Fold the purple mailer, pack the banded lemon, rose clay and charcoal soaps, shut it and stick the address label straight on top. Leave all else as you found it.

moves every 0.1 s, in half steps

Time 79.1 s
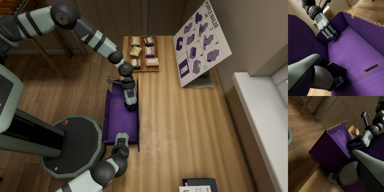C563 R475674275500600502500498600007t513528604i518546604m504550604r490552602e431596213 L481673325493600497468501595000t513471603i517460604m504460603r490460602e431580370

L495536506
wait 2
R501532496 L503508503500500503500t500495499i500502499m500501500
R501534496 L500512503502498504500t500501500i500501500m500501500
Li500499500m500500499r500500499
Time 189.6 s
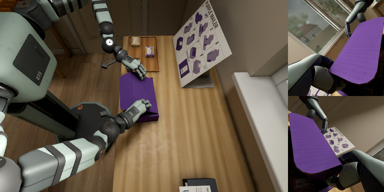C563 R499646308532588536563452561024t512519604i518558605m504554604r489555602e440564241 L495645350539588473425548545024t512480604i518441605m504445604r489445603e439592441

R496488496492494500500t501503500i500501500m500501500r500506500 Lt500502500
R494482495487492502500i500501500m500501499r500508500 Lt500501500i500503499m500499500
R491482495489492503500t502505499i500500499m500499499r500504500 Lm500499500
R491482495490490502500t502504499m500500499r500502500 Lt501500500
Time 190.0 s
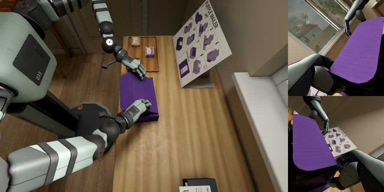C563 R498643306530590531561457567025t511519604i518559605m504555604r489561602e438559242 L495645350539588473425548545029t511484604i518441605m504443605r489448603e438591441

R491482495490490502500t502503499m500501500 Li500503500
R493480496487494505500t502499500i500504501m500504501r500504500
R493482496483496509500t502499500i500502501m500503501r500501500
R493482499479500516500t501496500i500504500m500505500r500504500
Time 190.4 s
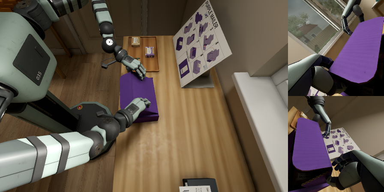C563 R496640305525594524558466574026t513520604i518561606m504557604r489564602e435552245 L495645350539588473425548545030t511485604i518440606m504443605r489448603e438591441

R494482500477506522500t500499501i500499500m500502501r500499500
R493480502475510526500t499495501i500503500m500505501r500503500
R492480500475512529500t499497501i500501500m500502501r501500500 Lt502499500m500499500
R493480499475512529500t499494500i500504500m500505500r500504500
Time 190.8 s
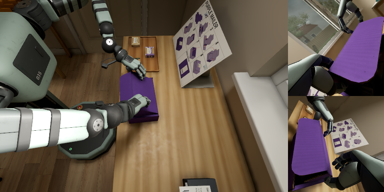C563 R495636305507600507567490574033t513516605i518563605m504562605r489565602e432541257 L495645350539588473425548545031t511485604i518440606m504443605r489448603e438591441

R494482500475510529500t500499500i500499500m500501500r500499500
R494482503480514530500t500497500i500502500m500504500r500503500
R493484507487520529500t500499500i500501500m500501500r500500499
R492486512494524527500t500496500i500504500m500504500r500504500
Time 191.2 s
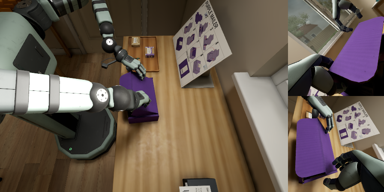C563 R493632305485599493574515565039t512513605i518565605m504565605r490567602e432536268 L495645350539588473425548545031t511485604i518440606m503442605r489448603e438591441

R492490512497526527500t500493500i500507500m500507500r500507500
R492492517501528525500t500490500i500510500m500510500r500510500
R492494523504530523500t500496500i500501500m500503500r500501500
R490496534508532515500i500500499r500501500
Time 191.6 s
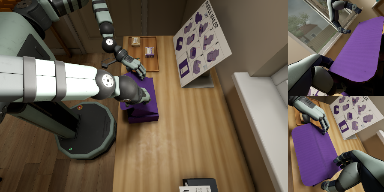C563 R491631309467594499582530550055t512505605i518573606m503573605r489575602e433537272 L495645350539588473425548545031t511485604i518440606m503442605r489448603e438591441

R489498550510536510500t500499500i500501500m500501500r500501500
R492506561507530504500t500495500i500507500m500505500r500506500
R494512568504520501500t500497500i500502500m500501500r500501500 Li499502499
R495516553497508500500t500497500i500502500m500502500r500503500 L500488508t501500500i500501500
